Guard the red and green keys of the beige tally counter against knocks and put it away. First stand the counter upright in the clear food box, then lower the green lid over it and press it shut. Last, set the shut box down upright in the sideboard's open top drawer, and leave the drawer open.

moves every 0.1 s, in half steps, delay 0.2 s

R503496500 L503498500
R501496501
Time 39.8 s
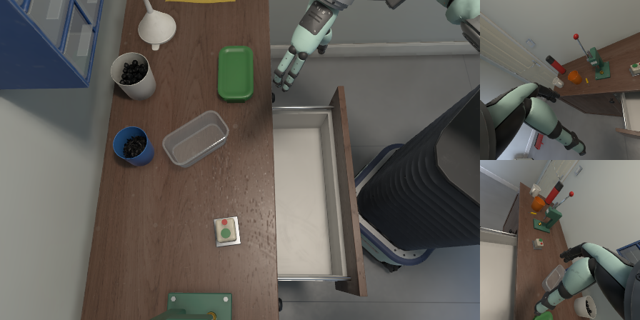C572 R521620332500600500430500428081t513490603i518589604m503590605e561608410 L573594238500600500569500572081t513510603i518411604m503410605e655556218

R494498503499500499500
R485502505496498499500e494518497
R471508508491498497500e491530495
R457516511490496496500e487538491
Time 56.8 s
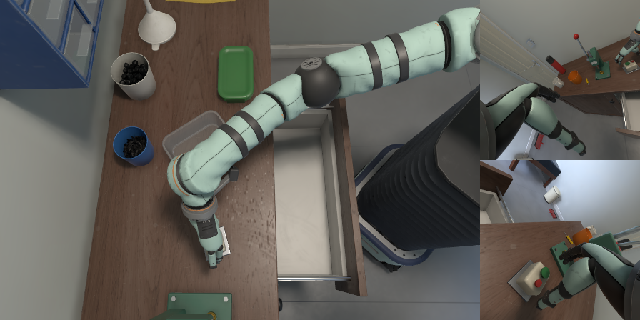C572 R478675262482598495530500404076t512495605i518584606m503584606e531634333 L573594238500600500569500572081t513510603i518411604m503410605e655556218

hold
hold
R504504501
R507512501
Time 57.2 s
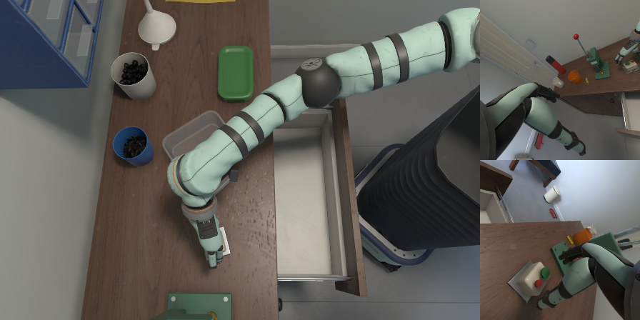C572 R478675262482598495529500404076t512495605i518584606m503584606e531634333 L573594238500600500569500572081t513510603i518411604m503410605e655556218

R507520501
R506528500500500503500
R504534501
R504536501
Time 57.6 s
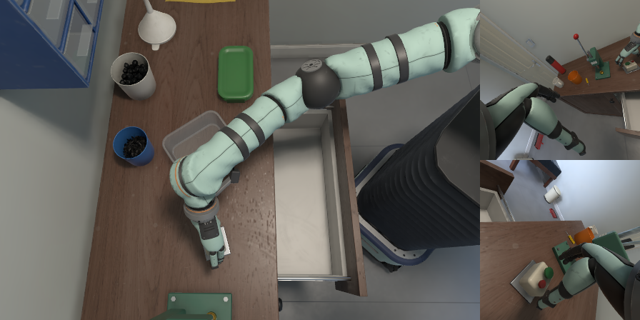C572 R478678262482598495530500404076t512495605i518584606m503584606e531636333 L573594238500600500569500572081t513510603i518411604m503410605e655556218

R504532501
R504524501
R504516501
R506508500
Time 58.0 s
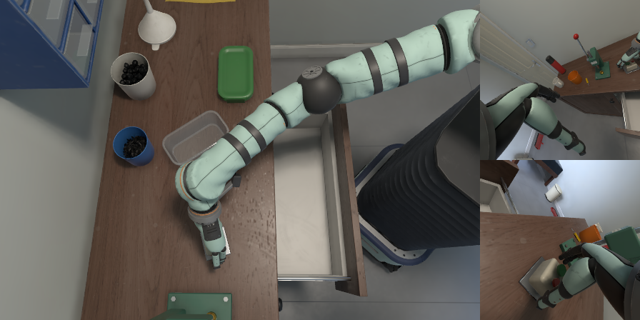C572 R478686262482598495530500404076t512495605i518584606m503584606e533639332 L573594238500600500569500572081t513510603i518411604m503410605e655556218

R504502498
hold
hold
hold
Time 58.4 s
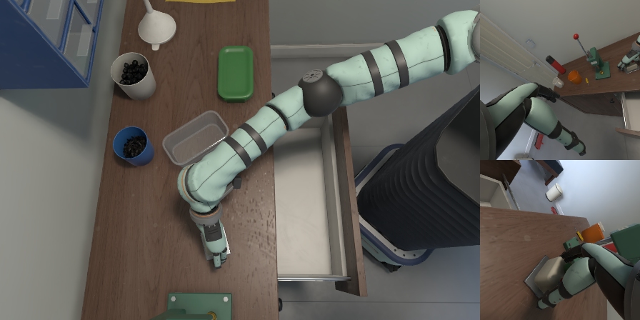C572 R478690262481598495530500404076t512495605i518584606m503584606e533641331 L573594238500600500569500572081t513510603i518411604m503410605e655556218

hold
hold
R503494503
hold
R504494501
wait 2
Rt500502500i500498500m500499500
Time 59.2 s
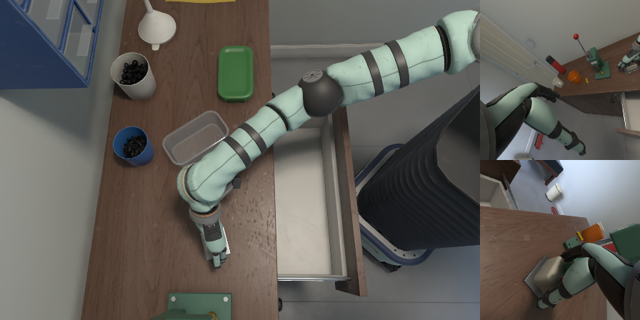C572 R478689262481598495530501404076t512495605i518583606m503584606e533640331 L573594238500600500569500572081t513510603i518411604m503410605e655556218

Rt500504500i500496500m500496500
Ri500496500
Rt500503500i500496500
Rt500503500i500496500m500496500
Rt500503500i500496500m500496500
Rt500503500i500496500
Rt500503500i500496500m500496500
